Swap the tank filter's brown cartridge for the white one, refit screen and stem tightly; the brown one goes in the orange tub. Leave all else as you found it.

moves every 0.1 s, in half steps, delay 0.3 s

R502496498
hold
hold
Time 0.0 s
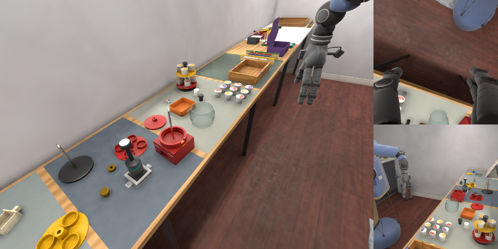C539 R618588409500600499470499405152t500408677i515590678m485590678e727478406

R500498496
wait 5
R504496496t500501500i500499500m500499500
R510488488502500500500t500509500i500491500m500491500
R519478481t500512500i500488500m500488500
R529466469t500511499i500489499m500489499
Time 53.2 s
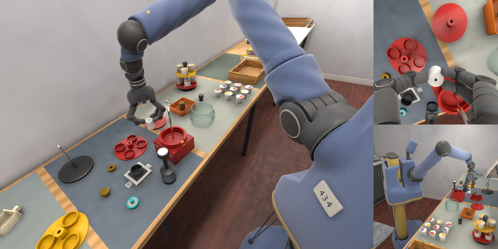C539 R453609393500600501591499541025t500474658i515519661m485524660e542490446

R483510377498490500500e426492439
R486532401498492502500e425528471
R491546430496494502500e434544493
R495546464e456538502
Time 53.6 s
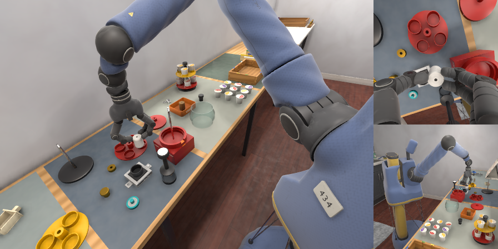C539 R447608365501600501587499549025t500474658i515519661m485524660e526481429

R501534486
R502516496
Rt500504499i500495498m500497498
hold
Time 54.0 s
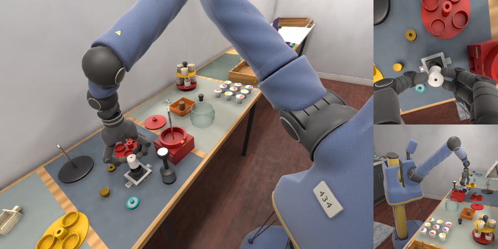C539 R444616349500600501585499553025t500474658i515519661m485524660e512486423

hold
hold
hold
R504498500
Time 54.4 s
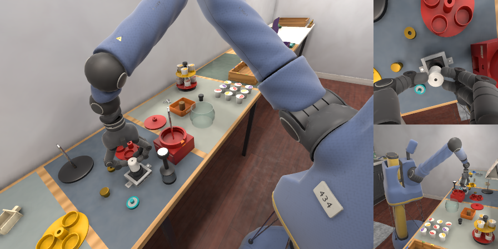C539 R444619349500600500585500553026t500473659i515519661m485524660e511488423

hold
hold
R502498498
R502506500
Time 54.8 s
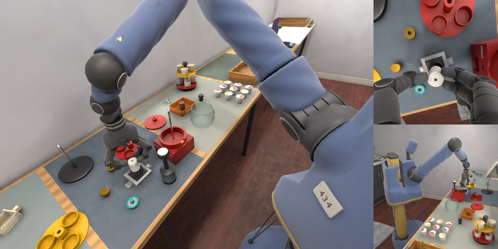C539 R444619349500600500585500553026t500473659i515519661m485524659e511488424

R502516500
R500522500
R500524500
R502520498
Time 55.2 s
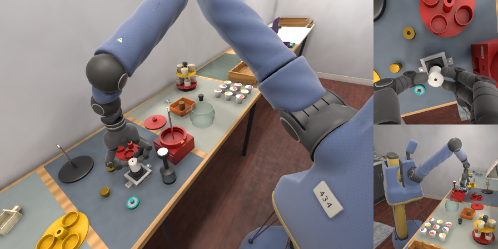C539 R444620349500600500585500553026t500473659i515519661m485524659e511488424

R504514498
R504506498
hold
Rt500505498
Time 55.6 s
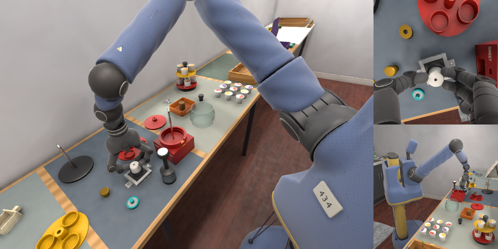C539 R444626349500600500585500553026t500473659i515519661m485524659e508490424

Rt500506498i500494497m500496498
Rt500505499i500495498m500497499
Rt500502500i500498500m500499500
Rt500499500i500501500m500501500
R502500500500502500500t500498500i500502500m500502500
Rt500496500i500504500m500503500
R502498498500502500500t500495500i500505500m500504500
R502494498500502500500t500491500i500513499m500510502
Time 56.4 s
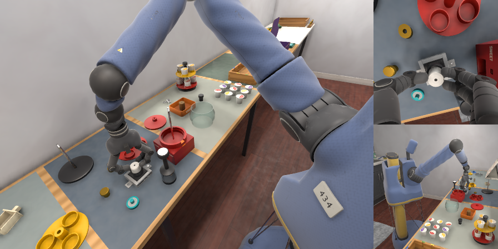C539 R444626349500600500585500553027t500473659i515520661m485525660e508491424

R502480498t500495500m500507500
R502464498m500504500
R502444494i500503500
R503432486500502500500e512496506
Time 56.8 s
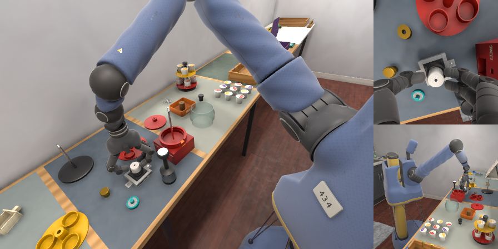C539 R444626350500600500586500551042t500465659i515528660m485532661e508491424

R504438460e492508500
R505456434500504500500e473502475
R506480412e449514464
R506504404500504500500e440520457
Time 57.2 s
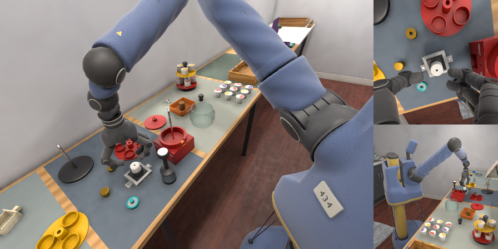C539 R444614347500600499586501551047t500464659i515534660m485534660e512488424

R505538416500504498500e438522451
R507560432500504500500e440530459
R506570456498504500500e438558487
R505570478e448568508
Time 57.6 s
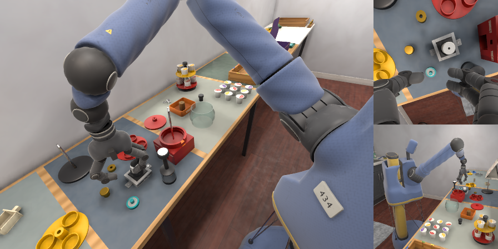C539 R445612329500600500588500548047t500464659i515534660m485534660e503489417

R504556494498502500500e466550509
R504536498e482530505
R502516496
hold
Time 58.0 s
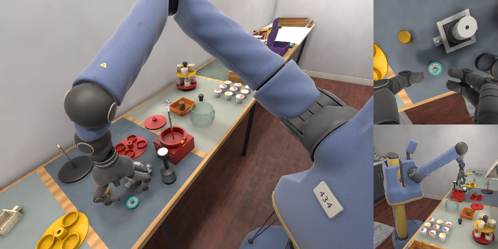C539 R446627321501600500589499546047t500464659i515534660m485534660e490498411

hold
hold
R502512498
R502526496
R502534496
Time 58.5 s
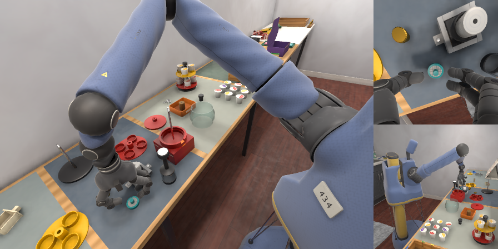C539 R446631321500600500589500546047t500464659i515534660m485534660e488501411

R502532498
R504526500
R504518500
R502508498
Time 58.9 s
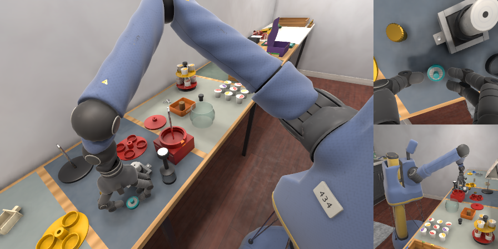C539 R445636321500600500589500546047t500464659i515534660m485534660e485504410

hold
hold
Rt500504500i500495500m500495500
hold
